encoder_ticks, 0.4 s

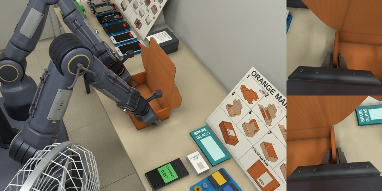R joints -37 42 -37 115 59 -1 -51, 528 -154 30, 54 0 -84, 0 -100 0, 22. L joints -10 42 13 111 -94 35 97, 527 72 33, 54 0 -84, 0 -100 0, 22. Torso joints 449. Base. Camera 149 -734 977, 31 57 -76, 90 -44 3
1623,2526,1630,3359,2723,2032,1470,22,1930,2530,2196,3311,979,2447,3154,22,449,0,0,2048

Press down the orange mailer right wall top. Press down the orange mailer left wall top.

1439,2572,1389,3336,2706,2223,1545,23,1938,2477,2235,3291,1138,2479,2999,22,450,0,0,2048
